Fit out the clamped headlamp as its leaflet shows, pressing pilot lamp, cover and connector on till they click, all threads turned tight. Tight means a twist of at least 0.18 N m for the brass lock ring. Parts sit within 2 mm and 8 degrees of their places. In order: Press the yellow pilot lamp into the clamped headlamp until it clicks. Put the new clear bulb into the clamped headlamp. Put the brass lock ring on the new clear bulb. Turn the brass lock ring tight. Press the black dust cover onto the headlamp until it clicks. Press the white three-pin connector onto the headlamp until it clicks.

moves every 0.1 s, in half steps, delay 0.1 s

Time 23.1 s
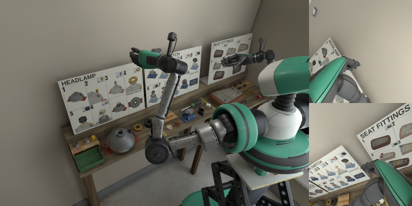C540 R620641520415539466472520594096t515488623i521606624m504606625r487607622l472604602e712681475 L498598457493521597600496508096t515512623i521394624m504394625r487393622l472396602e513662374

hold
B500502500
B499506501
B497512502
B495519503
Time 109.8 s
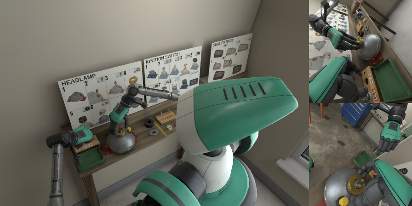C540 R467698431499600500440500420057t515511624i524583625m506583625r490540566l478539559e561665454 L429694402473591532428503430018t515476624i515430626m507457574r490460566l478461559e448669295

R502504500
hold
hold
R500500500500506500500t500502500i500498500m500498500
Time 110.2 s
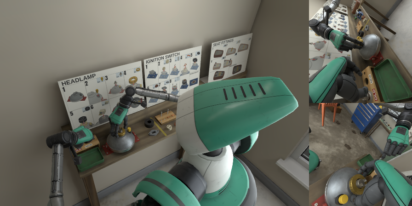C540 R467699431499600500445500416057t515511624i524583625m506583625r490540566l478539559e560665453 L430694402473591532428503430018t515476624i515430626m507457574r490460566l478461559e448669295

R500500500500512500500t500505500i500495500m500495500
R500500500500516500500t500505500
R500498500500520500500t500505500i500495500m501495500
R500498500500532500500t500504500i500501500m501500500e527494512
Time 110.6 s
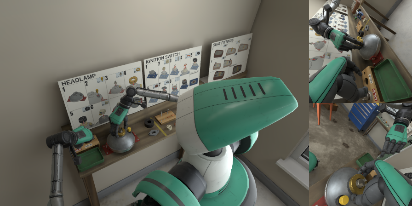C540 R467699431499600500438500421050t515514624i524579625m506579625r490540566l478539559e562666454 L429694402473591532428503430018t515476624i515430626m507457574r490460566l478461559e448669295

R500500500500550500500t500502500i499499500m500498500
R500500500500576500500t501507499i499497500m500496499r500501498l501500499
R502500500500598500500t502512498i499493499m499493498r500500497l501500497
R502500498500608500500
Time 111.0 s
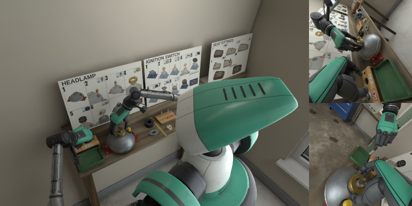C540 R467699431500600501412500453048t515516624i524579625m506579625r490540565l479539559e570665457 L429694402473591532428503430018t515476624i515430626m507457574r490460566l478461559e448669295

R500500498500612500500t501512498i499492499m500492498r500500497
R500500498500614500500r500500497l500500498
R498498498500616500500l500500498
R498498498500618500500r500500497l500501498
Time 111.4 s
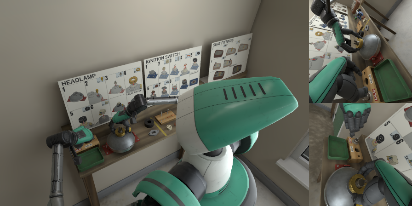C540 R467699431500600500402500518047t515516624i524578625m506578625r490540562l479539556e570665457 L430694402473591532428503430018t515476624i515430626m507457574r490460566l478461559e448669295

R498498498502618500500t502513499r500500497l501501498
R498498500502618500500e408510451
R498498498502614498500i500494500m499494499r500501498l500501498
R498498498502582498500
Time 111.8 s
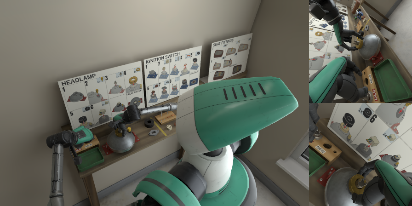C540 R467699431498600499454500589047t514515624i523577625m506577625r491540559l479540553e551669447 L430694402473591532428503430018t515476624i515430626m507457574r490460566l478461559e448669295

R500498498502538498500
Rt504514498r499501499l500501498
R500498500
hold
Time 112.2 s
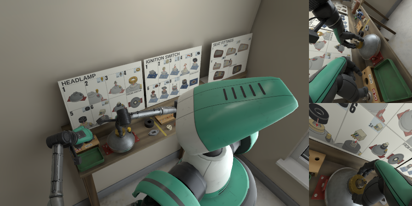C540 R467699431499600500479500598047t514515624i524577626m506577625r490541557l478542551e547670444 L430694402473591532428503430018t515476624i515430626m507457574r490460566l478461559e448669295

Rt502509499i500497499m500497499
R498498500500494498500t500501500i500499500m500499500l500500501
R498494500500484498500t500499500i500501500m500501500
R500482500500470500500t500498500i500502500m500502500
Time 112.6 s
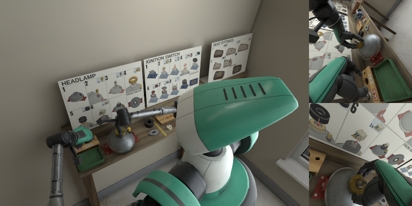C540 R466699431499600500474500597049t514513625i524578626m505578625r490542557l478542551e548669445 L430694402473591532428503430018t515476624i515430626m507457574r490460566l478461559e448669295

R502478500500452500500t500498500i500502500m500503500r501500500
R502484500500422500500t500498500i500503500m500503500e558482543
R502494500500398498500t500497500i500504500m500504500r500500502l500499501e578484548
R502500500500386500500t501498500r500499506l501498505
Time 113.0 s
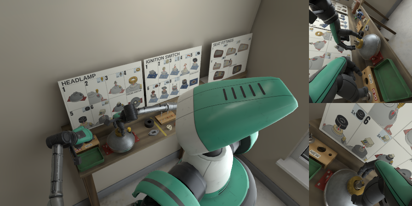C540 R466696431500600500432500573055t514511625i524581626m505581625r491542557l478542552e558666452 L429694402473591532428503430018t515476624i515430626m507457574r490460566l478461559e448670295

R502500500498384500500m501502500l500498503
R502500500498384500500l501497504
R502500500498386500500r500500502l501498503
R502500502498386500500r500500502
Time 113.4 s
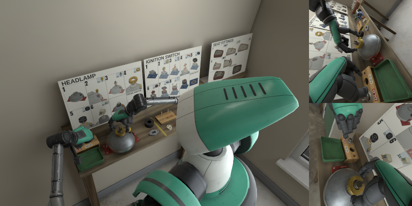C540 R467696430501600501400501502058t515510625i524583626m506583625r491541563l479538557e570665457 L430694402473591532428503430018t515476624i515430626m507457574r490460566l478461559e448669295

R500500502498386502500
R500498502498384502500r499500502l500501501
R500504500498394500500
R500514498498420500500l500501501
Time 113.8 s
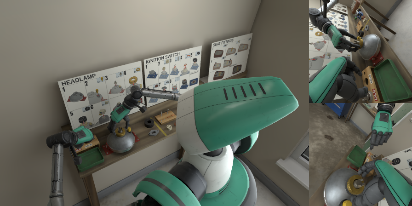C540 R467696431499600502427501431058t515510625i524583626m506583625r490540565l479539559e564664455 L430694402473591532428503430018t515476624i515430626m507457574r490460566l478461559e448669295

R500520498498452500500r500500501
R500514500498478500500l500500501
R500504500
hold
